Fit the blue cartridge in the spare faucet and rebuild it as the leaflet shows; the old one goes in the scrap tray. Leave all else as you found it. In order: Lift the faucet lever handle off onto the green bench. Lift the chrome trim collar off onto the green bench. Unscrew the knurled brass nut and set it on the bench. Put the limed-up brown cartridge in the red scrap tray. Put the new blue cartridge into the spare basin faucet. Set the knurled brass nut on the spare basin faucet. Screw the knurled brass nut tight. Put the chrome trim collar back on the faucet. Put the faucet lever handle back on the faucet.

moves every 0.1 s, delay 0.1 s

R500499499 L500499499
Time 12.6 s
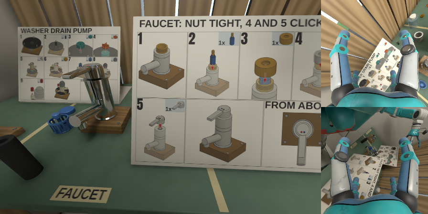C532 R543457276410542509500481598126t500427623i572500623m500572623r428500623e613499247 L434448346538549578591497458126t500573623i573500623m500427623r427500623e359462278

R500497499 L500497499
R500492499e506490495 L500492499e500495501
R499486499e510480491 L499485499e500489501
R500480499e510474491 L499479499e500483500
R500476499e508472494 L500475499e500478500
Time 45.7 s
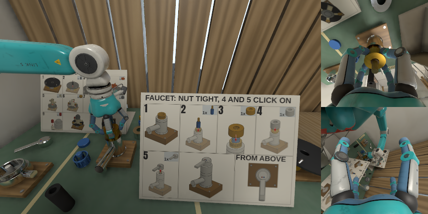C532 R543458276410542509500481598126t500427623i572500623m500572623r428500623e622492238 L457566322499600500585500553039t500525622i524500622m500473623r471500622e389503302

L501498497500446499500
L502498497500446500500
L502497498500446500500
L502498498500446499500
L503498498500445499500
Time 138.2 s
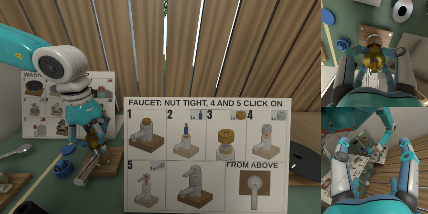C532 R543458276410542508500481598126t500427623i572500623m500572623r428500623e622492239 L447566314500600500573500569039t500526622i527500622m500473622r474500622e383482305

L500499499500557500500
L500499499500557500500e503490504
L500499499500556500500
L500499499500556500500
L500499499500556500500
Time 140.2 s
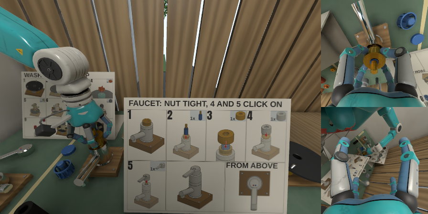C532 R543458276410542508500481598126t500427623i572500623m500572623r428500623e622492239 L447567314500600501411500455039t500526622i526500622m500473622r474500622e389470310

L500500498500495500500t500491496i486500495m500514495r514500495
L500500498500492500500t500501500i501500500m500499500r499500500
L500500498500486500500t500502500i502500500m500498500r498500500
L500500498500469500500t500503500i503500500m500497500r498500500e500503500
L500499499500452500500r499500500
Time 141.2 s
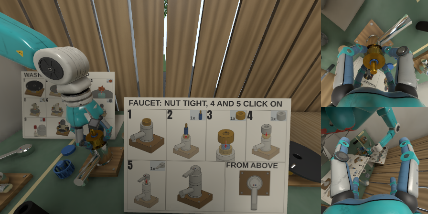C532 R543458276410542508500481598126t500427623i572500623m500572623r428500623e622492239 L447566314500600500518500402048t500530622i530500622m500469622r470500623e387475308

L500498499501444500500i501500500m500499500r499500500
L500498499500444500500t500501500i502500500r498500500e498505498
L499499499500443500500t500502501i502500501m500498501
L500498500501443500500t500502501i502500501r498500500
L500499500500444500500t500502501
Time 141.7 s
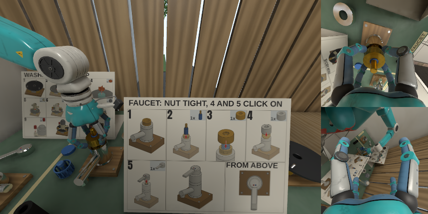C532 R543458276410542508500481598126t500427623i572500623m500572623r428500623e622492239 L447566314500600500594500467051t500532623i532500623m500468623r468500623e385478307

L499499500500444500500
L500499499501444500500e496506497
L500498499501444500500
L500498499500444500500
L500499500500443500500
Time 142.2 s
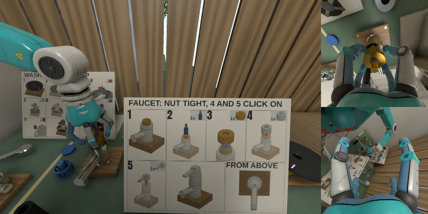C532 R543458276410542508500481598126t500427623i572500623m500572623r428500623e622492239 L447566314500600500577500564052t500533623i533500623m500467623r467500623e383482305

L499499500500443500500e497506497
L500498499501444500500
L500498499501444500500
L500499499500444500500
L500499500500444500500e499506498
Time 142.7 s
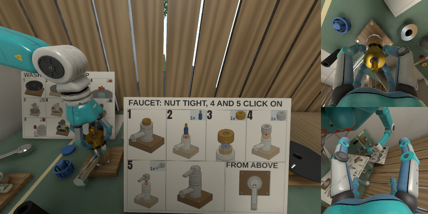C532 R543458276410542508500481598126t500427623i572500623m500572623r428500623e622492239 L447566314500600500483500599052t500533623i533500623m500467623r467500623e381487303

L500498499500443500500
L500498499500443499500
L499499499500444500500
L499499500500448500500
L500499500500467500500
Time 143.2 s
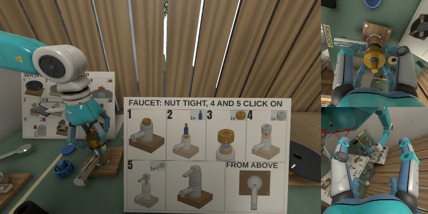C532 R543458276410542508500481598126t500427623i572500623m500572623r428500623e622492239 L447566314500600500407500537052t500533623i533500623m500467623r467500623e380491301

L500499500500487500500
hold
hold
L500498499500503500500t500496500i495500500m500504500r504500500
L500498499500505500500t500495500m500505500e501496502
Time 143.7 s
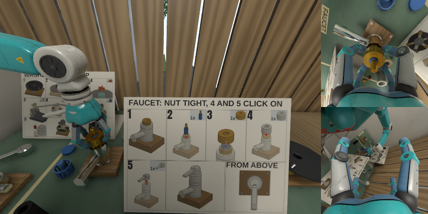C532 R543458276410542508500481598126t500427623i572500623m500572623r428500623e622492239 L447566314500600500404500527051t500532623i532500623m500468623r468500623e380491300

L499499499500508500500t500495500i495500500m500505500r504500500
L500499499501513500500t500495500i494500500m500505500r504500500
L500499499501530500500t500500499i499500500m500501500r504500501
L500499500500547500500t500498499i497500499m500502499r501500500
L500499500500554500500t500485494i479500491m500521491r520500492
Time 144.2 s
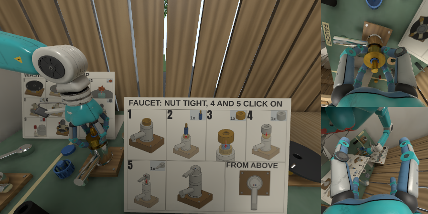C532 R543458276410542508500481598126t500427623i572500623m500572623r428500623e622492239 L447566314500600500425500566045t500529623i529500624m500471623r471500624e380489302

L500499499500556500500t500472486i462500477m500538478r536500478e503490505
L500499499500557500500t500465478i454500464m500545465r544500466
L500498499500557500500
L500498499500556500500t500467479m500544466
L500498499500556500500
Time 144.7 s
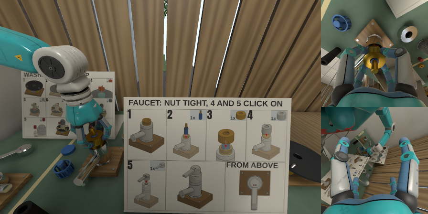C532 R543458276410542508500481598126t500427623i572500623m500572623r428500623e622492239 L447566314500600500519500598039t500526622i527500623m500473622r474500622e382485303

L500498499500557500500e504489505
L500498499500557500500
L500498499500556500500
L499498499500556500500
L499498499500557500500
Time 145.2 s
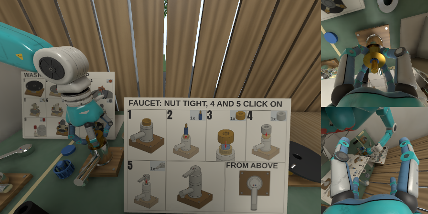C532 R543458276410542508500481598126t500427623i572500623m500572623r428500623e622492239 L447566314500600500594500533039t500526622i526500623m500473622r474500622e383481305

L500498499500557500500
L500499499500556500500e504492504
L500499499500556500500
L500498499500557500500
L500499499500557500500
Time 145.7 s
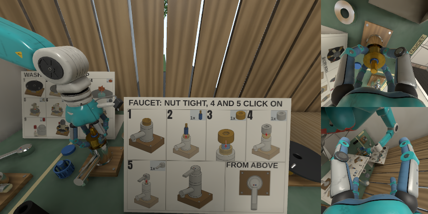C532 R543458276410542508500481598126t500427623i572500623m500572623r428500623e622492239 L447566314500600500576500435039t500526622i526500622m500473622r474500622e385477307

L500499499500556500500e504490504
L500499499500556500500
L500499499500556500500
L500499499500557500500
L500499499500557500500
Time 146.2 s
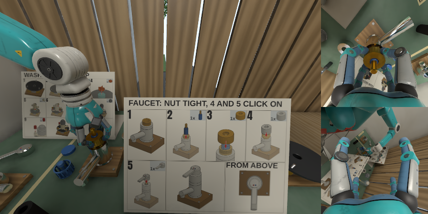C532 R543458276410542508500481598126t500427623i572500623m500572623r428500623e622492239 L447567314500600500482501402039t500526622i526500622m500473622r474500622e387473309

L500499499500557501500
L500499499500556501500e507492505
L500499499500552500500
L500499499500533500500
L500499498500513500500
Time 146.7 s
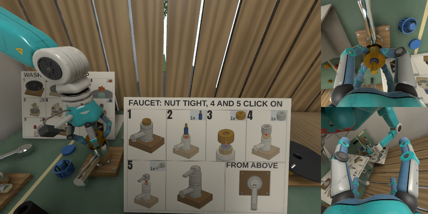C532 R543458276410542508500481598126t500427623i572500623m500572623r428500623e622492239 L447566314500600500412500453039t500526622i526500622m500473622r474500622e389470310

hold
hold
L500499498500498500500t500474487i463500478m500537478r535500478
L500499499500495500500t500491497i486500495m500514495r514500495
L500499499500492500500t500501500i501500500m500499500r499500500
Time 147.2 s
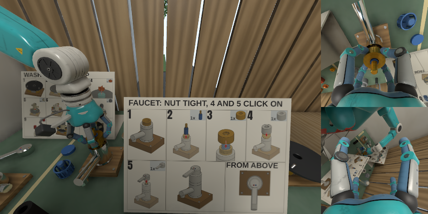C532 R543458276410542508500481598126t500427623i572500623m500572623r428500623e622492239 L447566314500600500412500453040t500526622i527500623m500473622r473500622e390470310

L500499498500486500500t500502500i502500500m500498500r498500500
L500500499500470500500t500503500i503500500m500497500r498500500
L500500499500453500500t500503500i503500500m500498500r498500500
L499499499500445500500m500498500e497505498
L499498499500444500500t500501500
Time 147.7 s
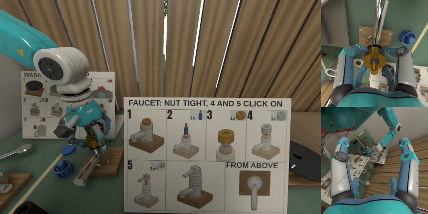C532 R543458276410542508500481598126t500427623i572500623m500572623r428500623e622492239 L447567314500600500457500410048t500531623i531500623m500469623r469500623e388472309

L500498500500444500500
L500498500501444500500i501500500m500499500r499500500
L499499500501444500500t500501500i502500500r498500500
L500499499500444500500m500499500
L500498499500444500500t500502500m500499500e497504498
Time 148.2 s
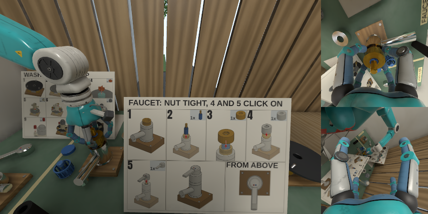C532 R543458276410542508500481598126t500427623i572500623m500572623r428500623e622492239 L447566314500600500556500417050t500532623i532500623m500468623r468500623e385476308

L500498500500445500500
L500499500500445500500
L499499499500444500500
L499498499501444500500
L500498499501444500500
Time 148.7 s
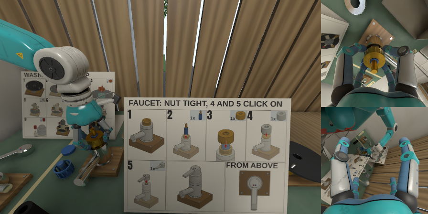C532 R543458276410542508500481598126t500427623i572500623m500572623r428500623e622492239 L447566314500600500600500505052t500533623i533500623m500467623r467500623e384480306

L500499499500444500500e498505498
L500499500500444500500
L500498500500444500500
L500499499500444500500
L500499499500444500500
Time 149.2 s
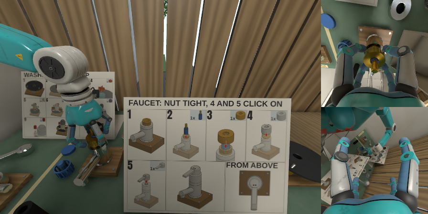C532 R543458276410542508500481598126t500427623i572500623m500572623r428500623e622492239 L447566314500600500546500589052t500533623i533500623m500467623r467500623e382484304

L500499500501445500500e497506497
L500498500501445500500
L500498499500444500500
L499499499500444500500
L499499500500444500500e498507497
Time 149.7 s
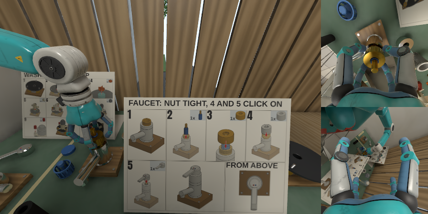C532 R543458276410542508500481598126t500427623i572500623m500572623r428500623e622492239 L447566314500600500448500585052t500533623i533500623m500467623r467500623e381488302

L500499500500444500500
L500498499500448500500
L500498499500467500500
hold
hold
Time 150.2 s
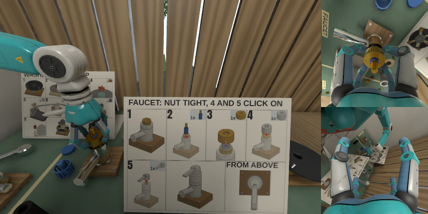C532 R543458276410542508500481598126t500427623i572500623m500572623r428500623e622492239 L447566314499600500405500531052t500533623i533500623m500467623r467500623e380491301

hold
L500499500500502500500t500496500i495500500m500504500r504500500
L500499499501504500500
L500499499501507500500m500504500r504500500
L500499499500513500500t500496500i495500500m500504500r504500500
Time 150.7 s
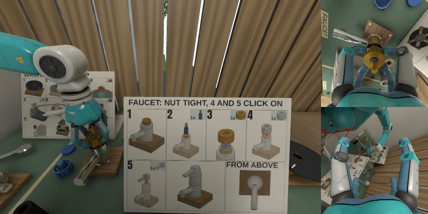C532 R543458276410542508500481598126t500427623i572500623m500572623r428500623e622492239 L447566314499600501407499536046t500530623i530500623m500470623r470500623e380491301

L500499500500529500500i499500500m500504500r504500500
L499499500500544500500t500501500m500501500r500500501e502490504
L499499499500551500500t500488495i480500491m500519492r519500492
L500499499500553500500t500475487i462500478m500536479r535500479
L500499499500553500500t500467479i454500465m500545465r544500465
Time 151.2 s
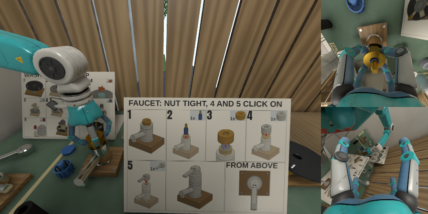C532 R543458276410542508500481598126t500427623i572500623m500572623r428500623e622492239 L447567314500600500458500591041t500527622i527500622m500473622r473500622e381488302

L499498499500553500500t500468480i456500466m500544467r543500467
L500498499500553500500i456500467m500543467e502491504
L500498499500553500500t500469481
L500498499500553500500
L500498499500553500500
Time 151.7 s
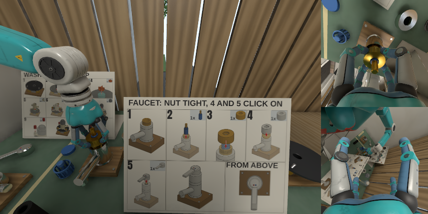C532 R543458276410542508500481598126t500427623i572500623m500572623r428500623e622492239 L447567314500600500552500586039t500526621i526500622m500474622r474500622e382484304

L500498499500553500500e504492504
L500498499500553500500
L500498499500553500500
L500499499500553500500
L500499499500553500500e504492504
